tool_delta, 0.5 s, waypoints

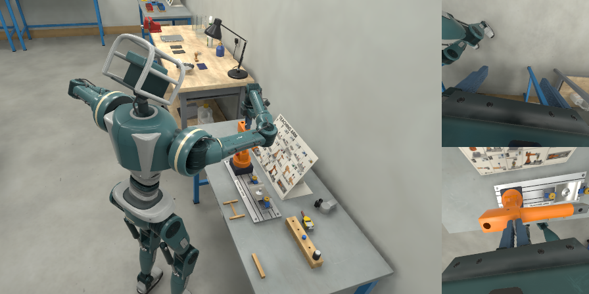R 180 869 1279, -1 100 0, 39 1 -92, 7. L -379 1026 1370, 0 100 0, -16 0 99, 110. Base. Camera 1956, 3 62 78, 100 -5 0

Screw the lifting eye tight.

R499500500500500625494 B500500500
